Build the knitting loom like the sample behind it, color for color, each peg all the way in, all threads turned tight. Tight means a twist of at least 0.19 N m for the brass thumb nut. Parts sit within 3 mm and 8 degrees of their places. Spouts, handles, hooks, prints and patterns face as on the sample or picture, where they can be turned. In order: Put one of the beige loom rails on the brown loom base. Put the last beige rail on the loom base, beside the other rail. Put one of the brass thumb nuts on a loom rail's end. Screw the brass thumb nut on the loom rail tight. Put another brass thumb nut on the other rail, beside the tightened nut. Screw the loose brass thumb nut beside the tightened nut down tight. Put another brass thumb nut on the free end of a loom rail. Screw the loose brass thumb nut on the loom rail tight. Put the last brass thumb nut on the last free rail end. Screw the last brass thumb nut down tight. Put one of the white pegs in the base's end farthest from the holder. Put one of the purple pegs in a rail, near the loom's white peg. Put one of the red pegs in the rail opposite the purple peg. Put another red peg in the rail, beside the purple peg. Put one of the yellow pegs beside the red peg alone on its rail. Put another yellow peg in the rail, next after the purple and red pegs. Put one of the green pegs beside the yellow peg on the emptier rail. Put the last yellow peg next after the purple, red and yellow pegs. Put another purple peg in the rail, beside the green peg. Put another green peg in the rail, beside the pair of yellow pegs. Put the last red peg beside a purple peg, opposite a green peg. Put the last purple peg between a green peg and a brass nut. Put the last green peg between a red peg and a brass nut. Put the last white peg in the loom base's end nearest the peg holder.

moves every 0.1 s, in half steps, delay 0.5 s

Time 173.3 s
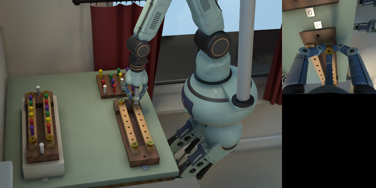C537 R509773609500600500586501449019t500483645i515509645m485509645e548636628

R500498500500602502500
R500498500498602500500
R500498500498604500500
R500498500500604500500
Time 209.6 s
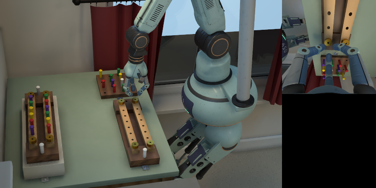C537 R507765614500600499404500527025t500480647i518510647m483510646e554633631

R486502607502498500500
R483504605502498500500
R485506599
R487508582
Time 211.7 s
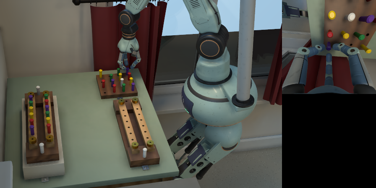C537 R500773672500600500403500523025t500480647i518510647m483510646e541638650

Rt500502499i496498498m504498498
Rt500507496i490494494m510494494
Rt500512493i484491489m515491490
Rt500513492i483491488m517490489
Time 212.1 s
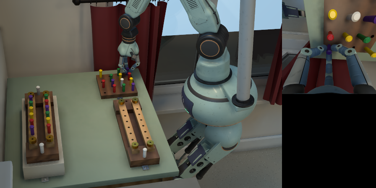C537 R500778672500600500403500524013t500486647i512507647m487508647e538640652

hold
R500496500t500512493i484491489
R500484500t500512494i484491490
R500470500
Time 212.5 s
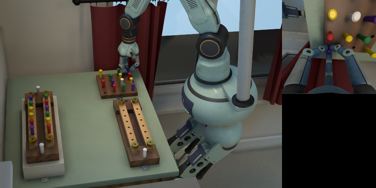C537 R500778672500600500403500524008t500488647i510505647m489506647e538640652

R500448496
R500430488500498502500
R503434456500496500500
R505452424500494500500
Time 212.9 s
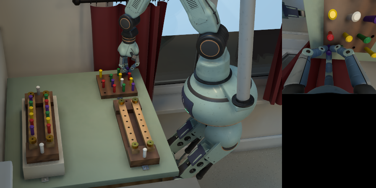C537 R500777672500600500403500524007t500489646i509505646m489506647e538640651

R505476404500492500500
R505492396500492500500
R505500396498492498500
R506502394498490498500
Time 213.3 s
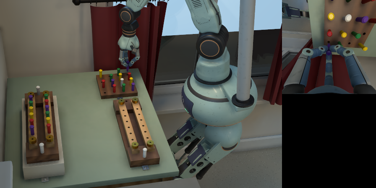C537 R500767671499600500403499523007t500489646i509505646m489506647e547635648

R506502392498490500500
R504500392498492500500
R504500394498492500500
R504502394498490500500
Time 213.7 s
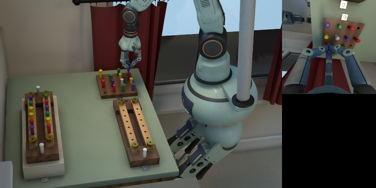C537 R501760651499600501402499518007t500489646i509505646m489506647e556631641

R506502392498490500500
R506502392498492500500
R506502392498492498500
R504502394498490498500
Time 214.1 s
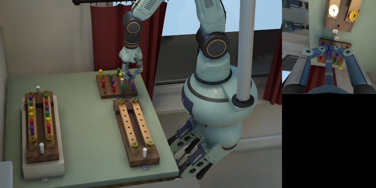C537 R502760629500600501401499511007t500489646i509505646m489506647e557631636

R504502394498490500500
R504502394498492500500
R506502392498492500500
R506502394498492500500
